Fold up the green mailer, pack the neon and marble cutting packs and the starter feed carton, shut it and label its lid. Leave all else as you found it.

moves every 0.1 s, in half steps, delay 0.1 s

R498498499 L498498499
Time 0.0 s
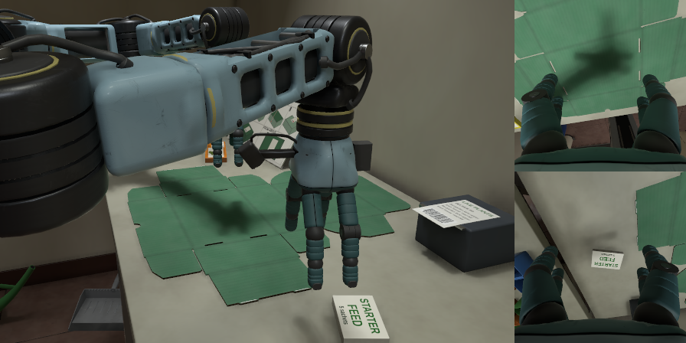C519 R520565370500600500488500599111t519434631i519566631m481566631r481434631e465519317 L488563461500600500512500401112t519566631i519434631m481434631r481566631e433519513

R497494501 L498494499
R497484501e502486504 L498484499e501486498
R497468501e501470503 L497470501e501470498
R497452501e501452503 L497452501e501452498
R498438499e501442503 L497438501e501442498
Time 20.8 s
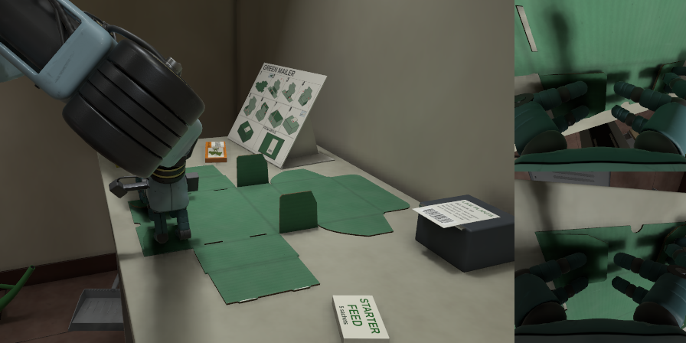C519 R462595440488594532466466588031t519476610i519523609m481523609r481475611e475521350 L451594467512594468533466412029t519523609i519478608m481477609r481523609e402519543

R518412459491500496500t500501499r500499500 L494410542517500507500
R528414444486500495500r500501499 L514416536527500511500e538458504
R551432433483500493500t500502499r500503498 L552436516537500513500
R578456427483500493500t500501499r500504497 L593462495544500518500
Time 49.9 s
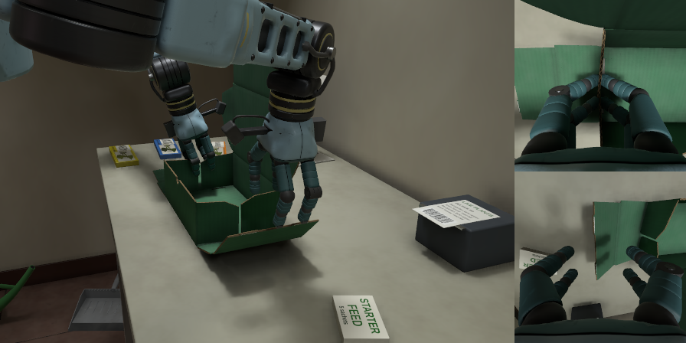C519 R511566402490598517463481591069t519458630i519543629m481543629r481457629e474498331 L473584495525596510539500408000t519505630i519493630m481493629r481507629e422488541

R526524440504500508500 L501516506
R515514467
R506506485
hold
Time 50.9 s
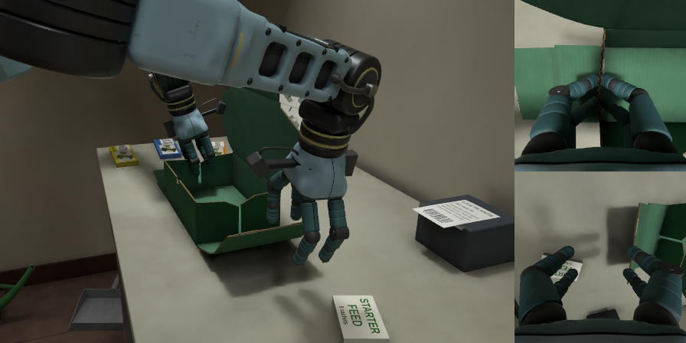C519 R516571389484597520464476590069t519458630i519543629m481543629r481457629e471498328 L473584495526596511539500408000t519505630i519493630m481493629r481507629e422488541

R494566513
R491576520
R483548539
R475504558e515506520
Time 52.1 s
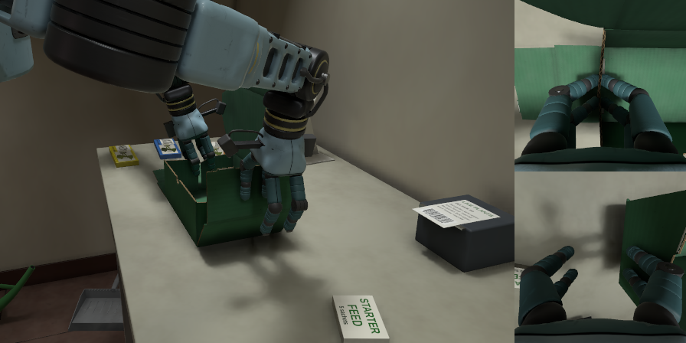C519 R505572414485597520464476590069t519458630i519543629m481542629r481457629e478502339 L473584495526596511539500408000t519505630i519493630m481493629r481507629e422488541

R461504592
R463516591e525516563
R464526589m500503500
R464532585
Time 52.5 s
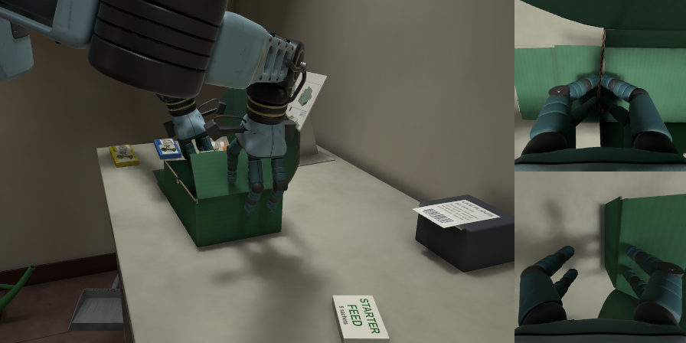C519 R499571429485597520464476590069t519458630i519543629m481541630r481457629e482505348 L473584495526596511539500408000t519505630i519493630m481493629r481507629e422488541

R468532575
R473526561m500505500
R483516539m500504500
hold
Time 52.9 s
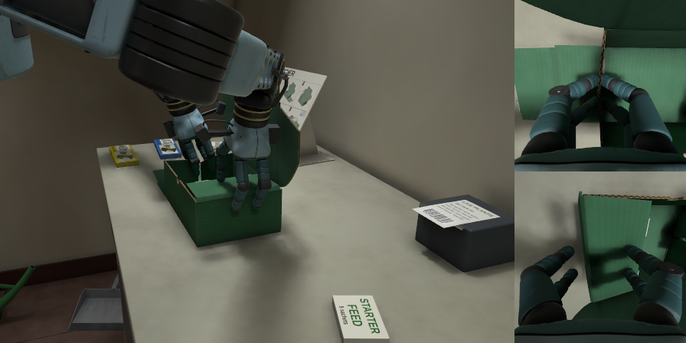C519 R494576442484597520464476590069t519458630i519543629m481544629r481457629e485508358 L473584495526596511539500408000t519505630i519493630m481493629r481507629e422488541

Rm500501500
hold
hold
R502516501494500498500i500496493m500494493r500504493 L502510504
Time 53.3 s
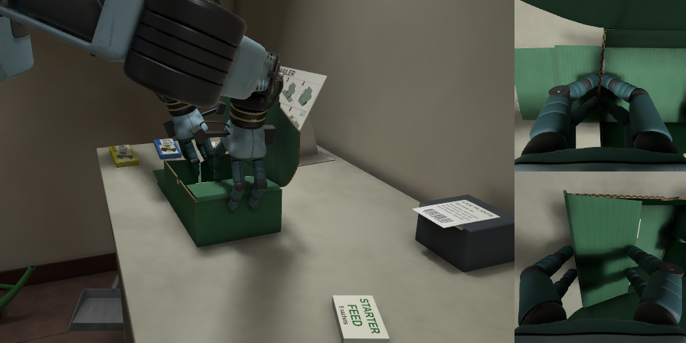C519 R493577444484597520464476590069t519457630i519543629m481545629r481457629e485509360 L473584495526596511539500408000t519505630i519493630m481493629r481507629e422488541

R502528501491500496500i500495491m500493491r500500499 L502506504
R503536499489500495500i500495491m500492491 L502504504
R499536497489500495500i500495493m500492493
R501534496491500496500i500494494m500491494
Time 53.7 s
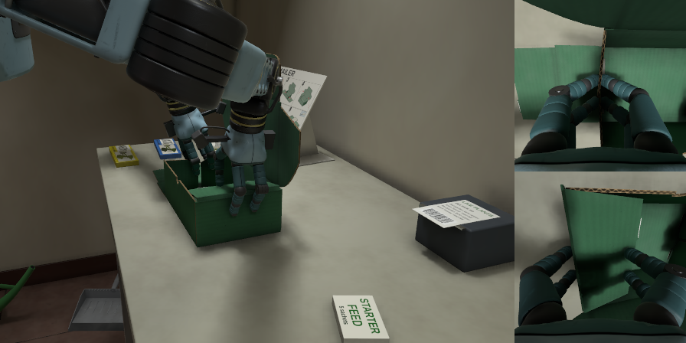C519 R493580444486598516463479591064t519457630i519538622m481541622r481457627e485510362 L473584495525596510539500408000t519505630i519493630m481493629r481507629e422488541

R499532494491500496500i500493494m500491494
R499530494491498496500i500494495m500501501
R500528493491498496500i500495495
R502526494491500496500i500496496
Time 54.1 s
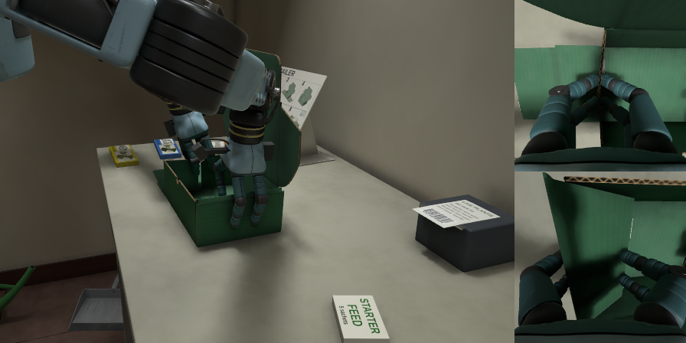C519 R493586443488599511463485592057t519457630i519530615m481533616r481457628e485512365 L473584495525596510539500408000t519505630i519493630m481493629r481507629e422488541

R502524494492500497500
R503524492t500505500i500496499m500493499r500509500
R503524492497500498500t500506500i500496500m500491498r500510500
R503524492497500498500t500505499i500496500m500492498r500509499
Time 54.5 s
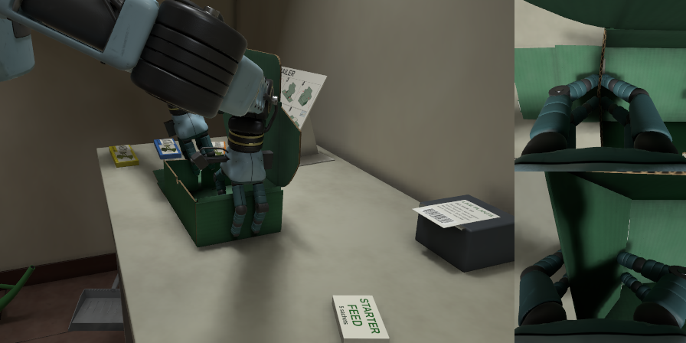C519 R494590442490599506462490592052t519458630i519527611m481536619r481459628e484513367 L473584495525596510539500408000t519505630i519493630m481493629r481507629e422488541

R501522491497500498500i500497499m500495497r500505498
R502516489497500498500t500501498m500497498r500502498
R503510488497500498500r500501498
R505506486494500498500t500502496i500498499m500497498r500501496
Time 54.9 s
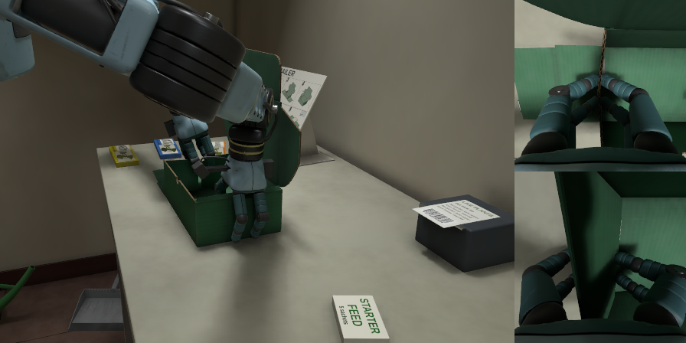C519 R494593441491599505462492592043t519464628i519523610m481528616r481467626e484514367 L473584495525596510539500408000t519505630i519493630m481493629r481507629e422488541

R505504486492500497500t500502496m500497497r500502496
R504502491491498496500t500503496i500497498m500496497r500503496
R503502492489498495500t500503496i500496497m500495496r500504495
Rt500503497i500495497m500494496r500504496
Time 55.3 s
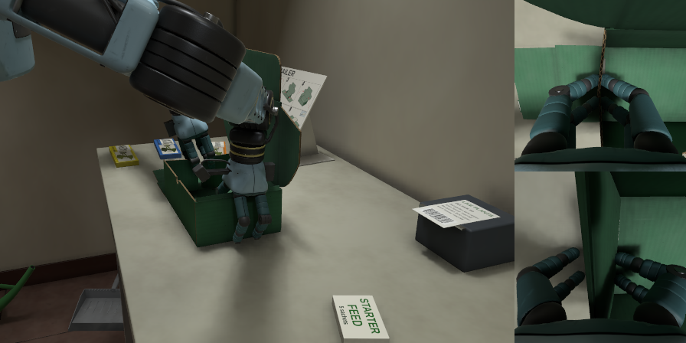C519 R495594439492600501462496592041t519466624i519523610m481526614r481470622e484514368 L473584495525596510539500408000t519505630i519493630m481493629r481507629e422488541

Rt500503497i500494497m500493496r500504496
Rt500503496i500494496m500493496r500504496
Rt500504496i500494496m500493496r500505496
Rt500506494i500492496m500493495r500507494 L501506503
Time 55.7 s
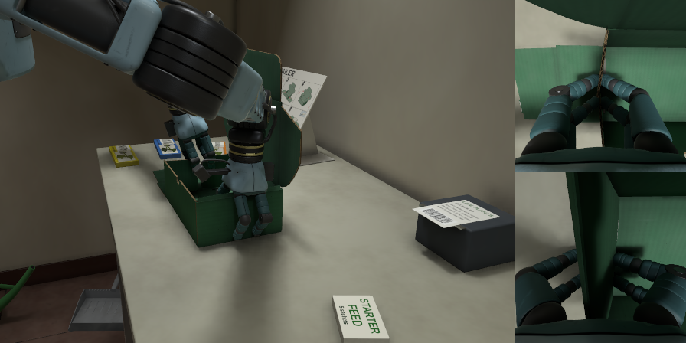C519 R495594438494600497461500592034t519470620i519521608m481523611r481475617e484514369 L473584495525596510539500408000t519505630i519493630m481493629r481507629e422488541

Rt500506494i500492496m500493494r500507493
Rt500506493i500491496m500493494r500507492
Rt500507492i500489495m500491494r500507492
Rt500509492i500483494m500485494r500511491
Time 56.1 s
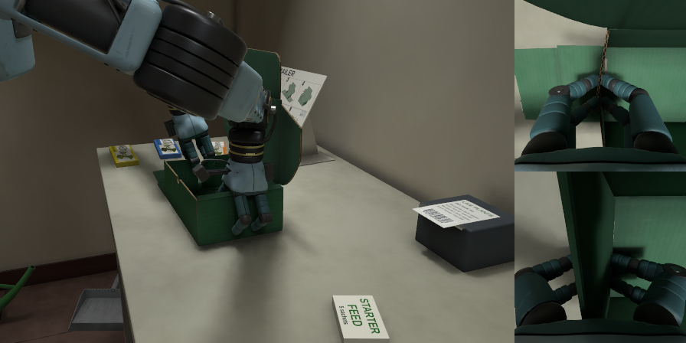C519 R495594438494600497461500592023t519478612i519517606m481518607r481481611e484514369 L473584495525596510538499408000t519505630i519493630m481493629r481507629e422488542

R501498498i500483494
R503498499r500511492
Rt500505497r500511492
Ri500489492r500512491
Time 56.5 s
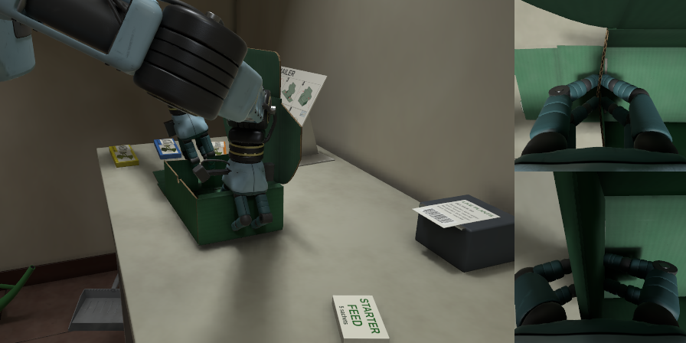C519 R496594438494600496461501592010t519482607i519509607m481510606r481482609e484514370 L473584495525596510539499408000t519505630i519493630m481493629r481507629e422488542

Rt500506497i500489491
Rt500506496i500489490m500493495r500513490
Ri500488489
Rt500506496m500492494r500514490
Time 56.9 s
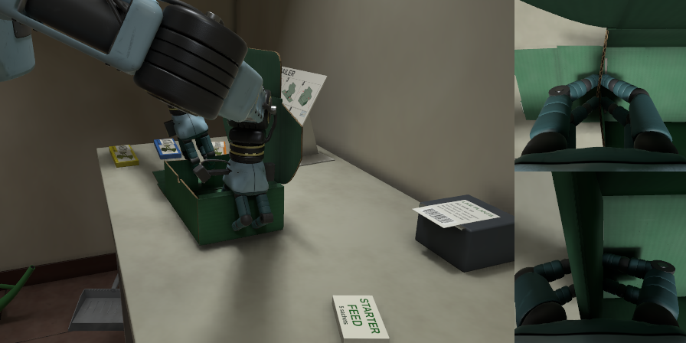C519 R496594438494600496461501592009t519483607i519508607m481509606r481483608e484514370 L473584495525596510539499408000t519505630i519493630m481493629r481507629e422488542

Rt500507496i500487488r500514489
Ri500487487m500492493
Rr500515489
R498496499t500507495i500487486m500491492r500515488
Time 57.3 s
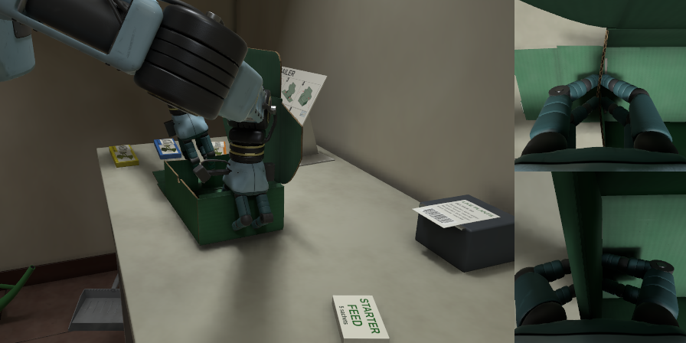C519 R496594438495600496461502592007t519483607i519507607m481508606r481483608e484514370 L473584495525596510539499408000t519505630i519493630m481493629r481507629e422488542

Rt500508495i500486485r500516487
hold
Ri500486484m500491491r500516486
hold
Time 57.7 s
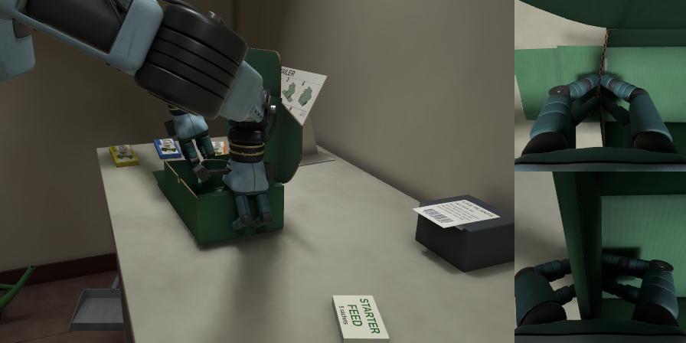C519 R496594438495600496461502592007t519483607i519506607m481507605r481484608e484514370 L473584495525596510539499408000t519505630i519493630m481493629r481507629e422488542

Rt500509494i500485482m500490490r500517485
hold
hold
hold
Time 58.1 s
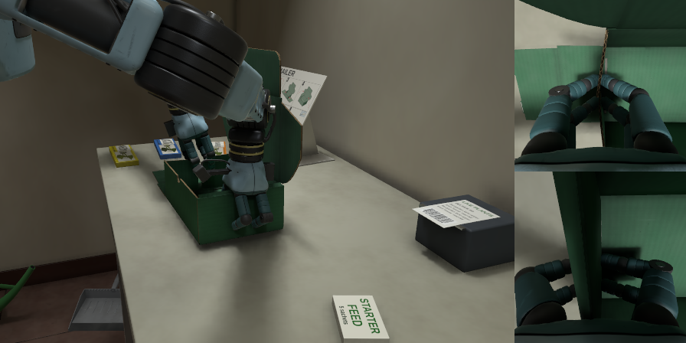C519 R496594438495600496461502592006t519484607i519506607m481506605r481484608e484514370 L473584495525596510539499408000t519505630i519493630m481493629r481507629e422488542

R501502503508500506500t500507497i500487484m500492492r500515489 Lt500479488i500534475m500505498r500495498
R502506504513500506500t500504499i500489487m500495495r500511492 L501504503t500485492i500525485m500503499r500497499
R501510506514500507500t500502500i500491489m500497497r500509494e498502489
R501510506514500507500t500502499i500492490m500499497r500508494
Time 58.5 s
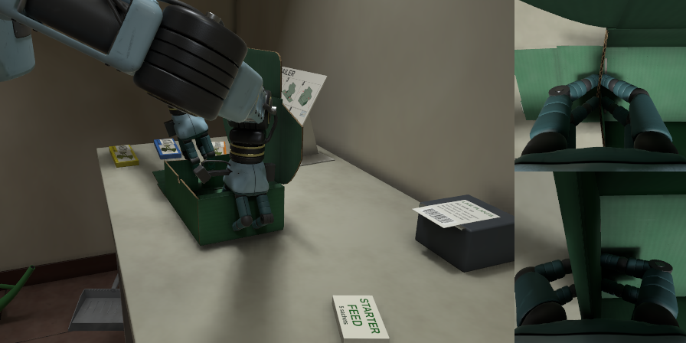C519 R496595438494600497461500592006t519483607i519506607m481506605r481483608e484514370 L473584495525596510539500408000t519506630i519493630m481493629r481508629e422488542

R499512504t500501499i500493491m500499498r500507495 Lr500495498
R499514502t500501500i500494492m500500499r500506496
R499520502i500495493
R498524499i500495494m500501500r500506496
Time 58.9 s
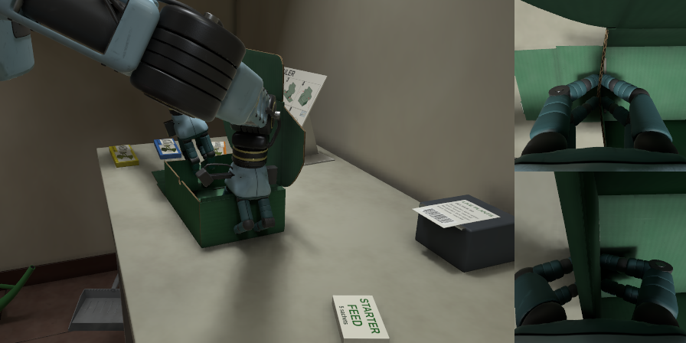C519 R496596439492600502461495592008t519481608i519505605m481507605r481482609e484514369 L473583495525596510539500408000t519506630i519493631m481492629r481508629e422488541

R498524499t500503497i500498499m500500499r500507495
Rr500506496
Rt500503498i500498500m500500501
Rm500500501
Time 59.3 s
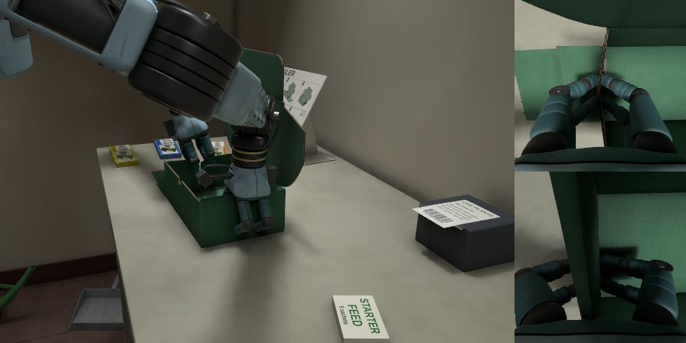C519 R497596439493600503461495592008t519481607i519505605m481508604r481481608e484514369 L473583495525596510539500408000t519506630i519493631m481492629r481508629e422488541

hold
hold
hold
hold
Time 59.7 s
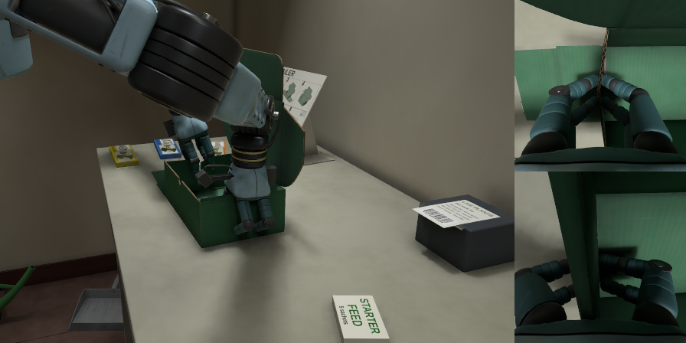C519 R497596439494600503461495592007t519481607i519505605m481508605r481481608e484514369 L473584495525596510539500408000t519506630i519493631m481492629r481508629e422488541

hold
hold
hold
hold
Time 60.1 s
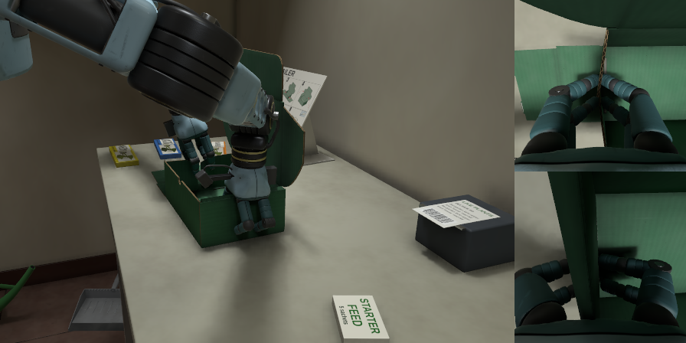C519 R497596439494600502461495592007t519481607i519504605m481508605r481481608e484514369 L473584495525596510539500408000t519506630i519493631m481492629r481508629e422488541

Rt500502499i500501500m500501500r500505497
R498524499t500501500m500502501r500504498
Ri500501501r500503499
Rm500502501
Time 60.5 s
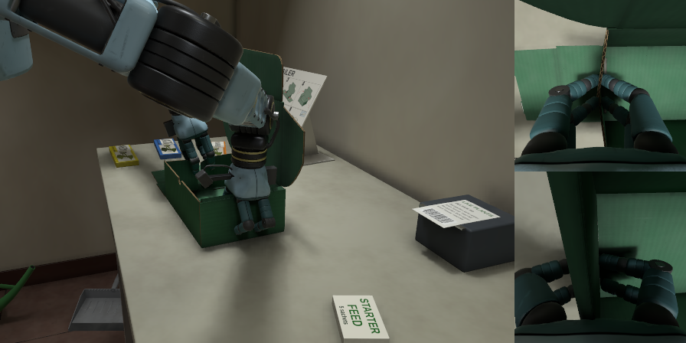C519 R497596439494600503461495592009t519480607i519505606m481508606r481481608e484514369 L472584495525596510539500408000t519506630i519493631m481492629r481508629e422488541

Rt500501500r500503499
Ri500500501
Rm500501501
R497522498i500501500r500503499
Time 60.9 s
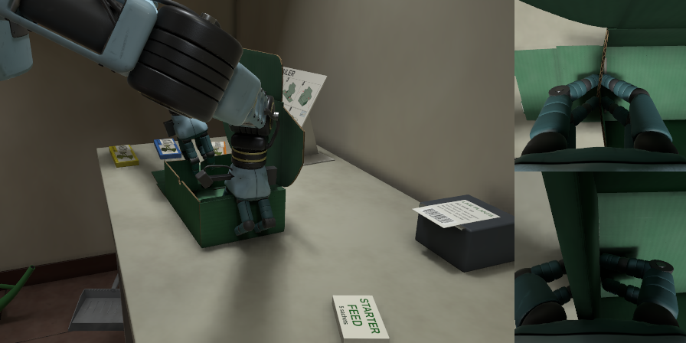C519 R497596440494600503461495592010t519480608i519506607m481510606r481480608e484514369 L472584495525596510539500408000t519506630i519493631m481492629r481508629e422488541

hold
hold
Rt500503499i500497498m500498498r500506497
Rt500507497i500493495m500493495r500511494 Li500516492
R497522498t500508495i500491493m500492493r500513492
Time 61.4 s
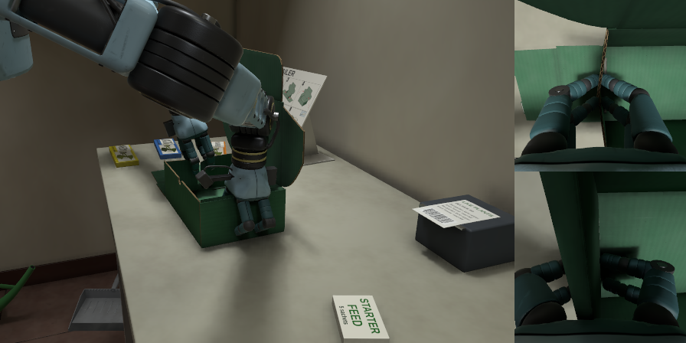C519 R497596440494600503461495592010t519480608i519507606m481510607r481480608e484514369 L472584495525596510539500408000t519506630i519493631m481492629r481508629e422488541

Rt500507496i500492494m500494496
Li500518491
R497524498
hold
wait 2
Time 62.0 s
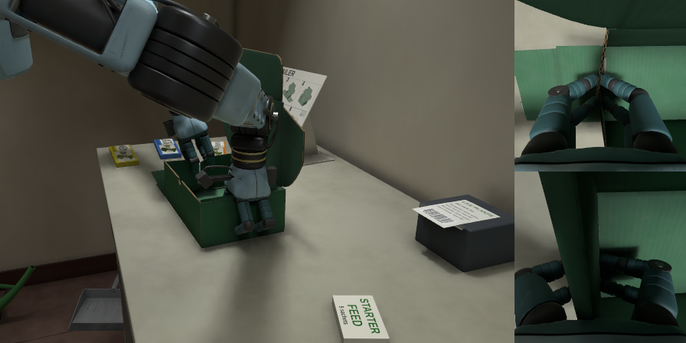C519 R497596440494600502461496592007t519481607i519504606m481506604r481482607e484514369 L472584495525596510539500408000t519505630i519492631m481492629r481508629e422488541

R498522496498498506500
R501520496495498504500
R504518493492496502500
R504516493491496503500
R504516493
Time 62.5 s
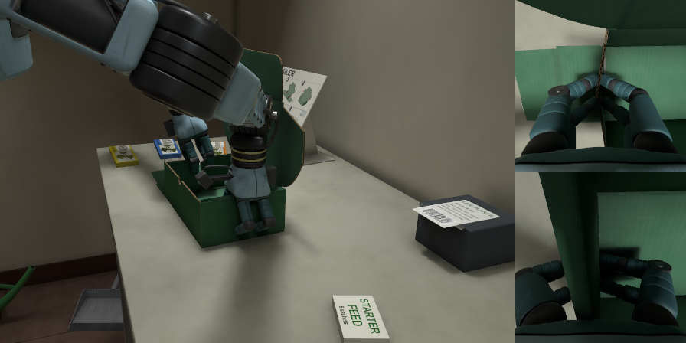C519 R497597439495600500460498592006t519482607i519504606m481505604r481482607e484514370 L472584495525596510539500408000t519505630i519492631m481492629r481508629e422488541

R503518495495498504500r500510493
Ri500494495
R503520495
R502518497501500506500m500498499
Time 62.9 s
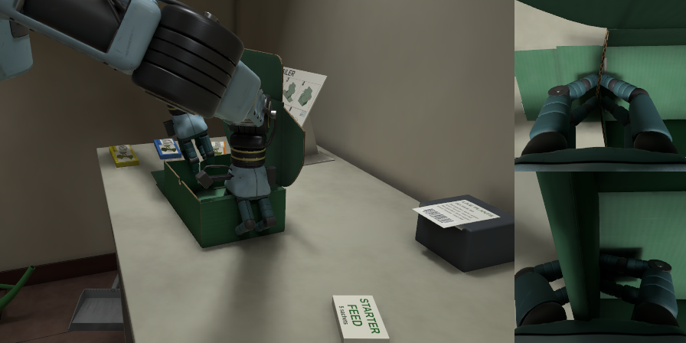C519 R497597439497600496459502591004t519483607i519504605m481505603r481483607e484514372 L472584495525596510539500408000t519505630i519492631m481492629r481508629e422488541

R502518497
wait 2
Rt500502498i500497498m500499499r500505497
R502516497t500501500i500501500m500500499r500499500
R502514497t500501500i500499500m500499500r500501500
R502510497t500501500i500499500
R503506495t500499502i500503504m500505506r500499502
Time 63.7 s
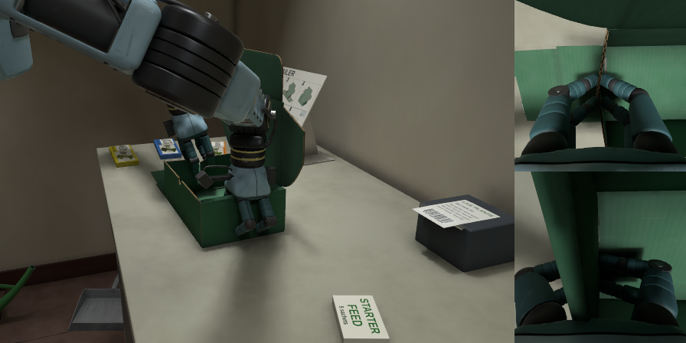C519 R497597439497600496459503591006t519482607i519504605m481505603r481482607e484514372 L472584495525596510539500408000t519505630i519492631m481492629r481508629e422488541

R503500495t500500501i500501502m500503504r500502500
R503498492498500503500t500502500i500499500m500500502r500503499
R503496492494500501500t500502499m500499500
Rt500502499m500499500
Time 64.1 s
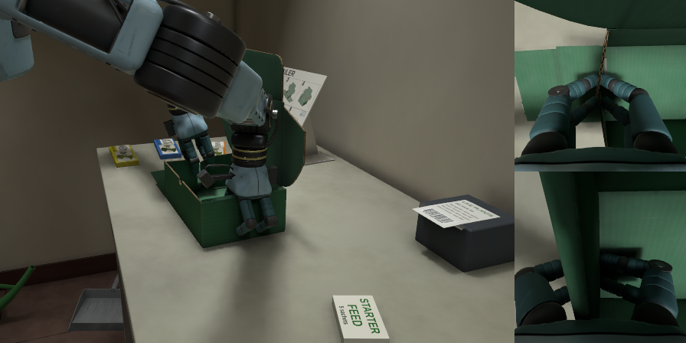C519 R498596439496600496459502591008t519482609i519506608m481507607r481482608e484514372 L472584495525596510539500408000t519505630i519492631m481492629r481508629e422488541

Rm500500501r500501500
R499506494i500498499
R499514494t500500501i500499499m500501501
R499522494i500499500r500500501
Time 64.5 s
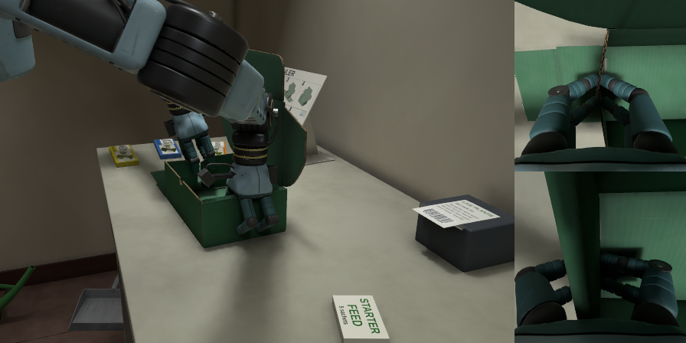C519 R498596438496600493459504591006t519483608i519506608m481507608r481483608e485514372 L473584495525596510539500408000t519505630i519492631m481492629r481508629e422488542

R499526494r500499501
R499528494501500503500i500500501 L503504502
R500528493
hold
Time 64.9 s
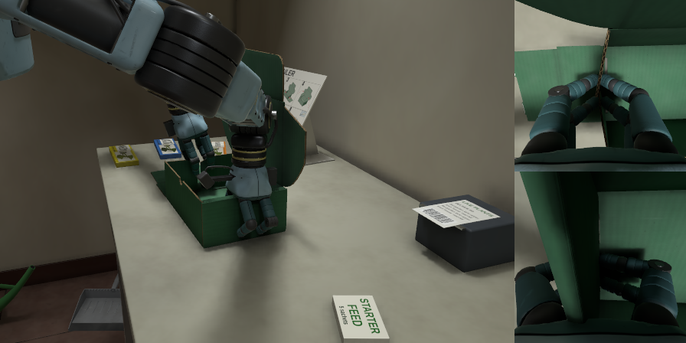C519 R498597439497600493458505591007t519482609i519505608m481507608r481482609e484514373 L472584496525596510539500408000t519505630i519492631m481492629r481508629e422488541

hold
R500512490t500500499
R500504490
hold
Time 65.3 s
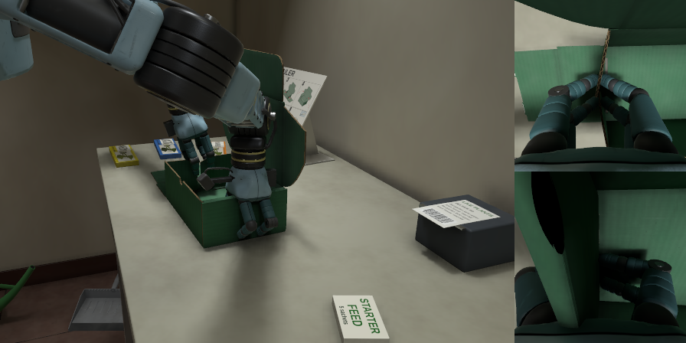C519 R498598439498600492458506590008t519481609i519506608m481507608r481481609e484515374 L472584496525596510539500408000t519505630i519492631m481492629r481508629e422488541

R500504493t500501500
R500504493r500501499
Rm500501501
hold
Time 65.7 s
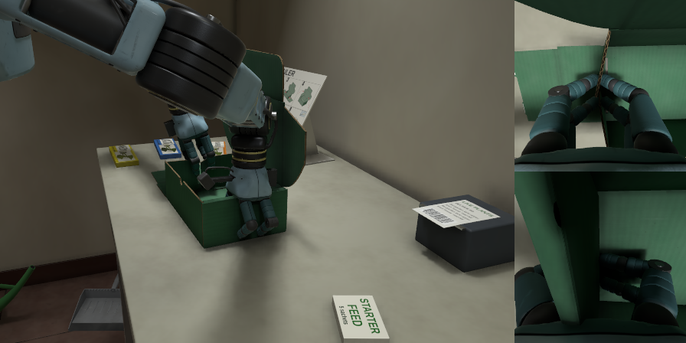C519 R498598439497600492458506591008t519481610i519506608m481508608r481481610e484515373 L473584495525596510539500408000t519505630i519492631m481492629r481508629e422488541

hold
R499498494r500501500
R499492494t500500499m500500499r500501500
R501488496507500504500t500498500i500502500m500502499r500498500
R502486497510500507500t500497500i500503500m500503500r500497500
R504490498
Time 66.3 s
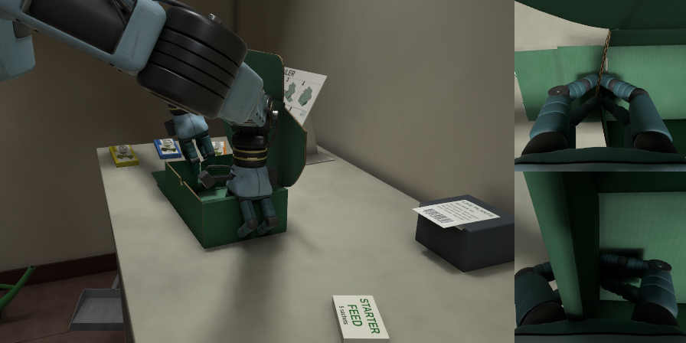C519 R498597438496600493458504591009t519480609i519506609m481508608r481480610e484514372 L473584495525596510539500408000t519505630i519492631m481492629r481508629e422488541

R501496498t500502500r500501500
Rr500503500
hold
hold
